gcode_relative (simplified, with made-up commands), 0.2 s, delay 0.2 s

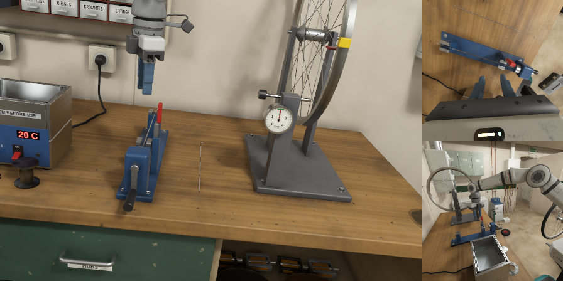R 571 -448 1117, -1 0 -100, -92 -39 1, 34. Camera -303 -563 1380, 92 -6 -40, -1 -99 13

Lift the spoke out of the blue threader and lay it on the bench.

G91 G1 X17.0 Y-4.5 Z-25.3 A0.1 B0.1 C19.7 S27.9
